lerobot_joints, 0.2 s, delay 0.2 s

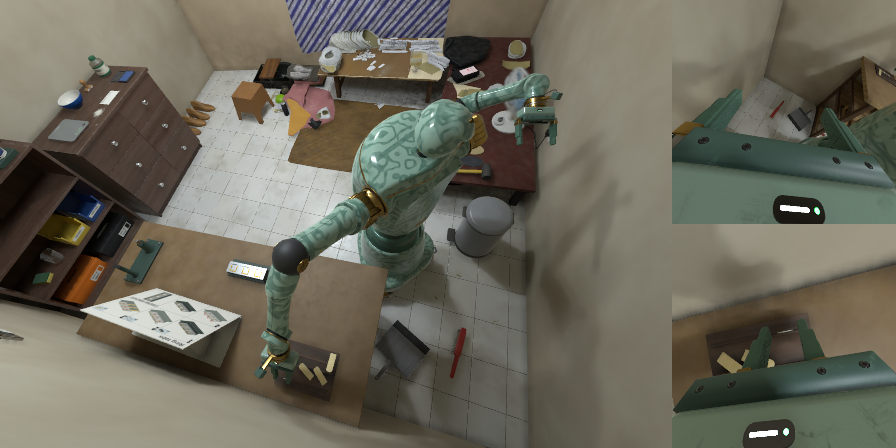R joints -5 127 -63 93 77 10 -103, 301 -760 63, 34 -42 -84, -78 -62 -1, 38. L joints -41 33 90 125 -83 106 -75, 250 450 221, 69 -58 -44, -59 -80 14, 110. Torso joints 231. Base. Camera 513 -500 1141, -45 18 -87, 59 79 -14
{"right_j1.pos": -4.7, "right_j2.pos": 127.3, "right_j3.pos": -63.1, "right_j4.pos": 93.3, "right_j5.pos": 77.3, "right_j6.pos": 10.3, "right_j7.pos": -103.3, "right_grip.pos": 34, "left_j1.pos": -40.5, "left_j2.pos": 32.5, "left_j3.pos": 89.9, "left_j4.pos": 125.3, "left_j5.pos": -83.4, "left_j6.pos": 105.6, "left_j7.pos": -74.9, "left_grip.pos": 100, "t1.pos": 230.8, "forward.pos": 0.0, "left.pos": 0.0, "turn_left.pos": 0.0}

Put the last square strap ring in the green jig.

{"right_j1.pos": -2.9, "right_j2.pos": 123.4, "right_j3.pos": -61.1, "right_j4.pos": 91.1, "right_j5.pos": 78.8, "right_j6.pos": 6.2, "right_j7.pos": -105.4, "right_grip.pos": 34, "left_j1.pos": -40.5, "left_j2.pos": 32.6, "left_j3.pos": 89.9, "left_j4.pos": 125.3, "left_j5.pos": -83.4, "left_j6.pos": 105.6, "left_j7.pos": -74.9, "left_grip.pos": 100, "t1.pos": 230.7, "forward.pos": 0.0, "left.pos": 0.0, "turn_left.pos": 0.0}
